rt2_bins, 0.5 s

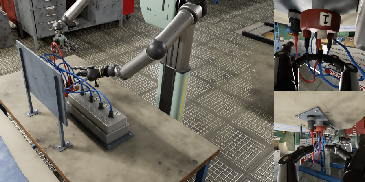R 537 -440 1036, 37 83 -41, -91 40 0, 26, tips 0 -23 129, 23 102 129, 0 21 131, -23 102 129. L 633 -131 1016, 79 -57 -22, 58 81 -1, 8, tips 0 16 128, 23 -77 146, 0 -10 131, -23 -78 145. Base. Camera 1306 1122 1838, -58 -61 -54, -75 66 5

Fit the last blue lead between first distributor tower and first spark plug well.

0 128 128 128 128 128 128 201 128 128 128 128 128 128 128 128 128 128 128 128 127 128 115 132 127 128 255 128 129 129 128 128 128 128 126 129 128 128 128 128 128 128
